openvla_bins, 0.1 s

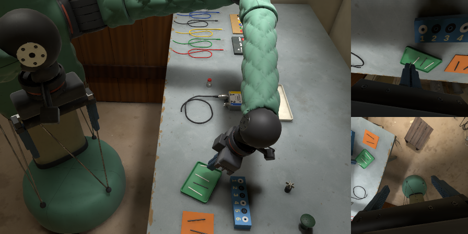R -213 38 574, 0 71 70, -81 41 -41, 110. L 101 129 805, -40 50 76, -34 69 -64, 2. Camera 713, 0 -71 -70

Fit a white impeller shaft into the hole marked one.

128 128 128 128 128 128 255 129 121 121 127 136 115 8
